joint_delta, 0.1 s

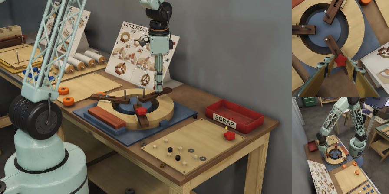R joints 87 22 117 0 41 42, 65 -627 94, 0 0 -100, 78 -63 0, 43. Torso joints 10. Camera -1154 539 827, 67 -60 -43, -67 -74 -1

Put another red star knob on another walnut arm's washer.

R501501500501500698490
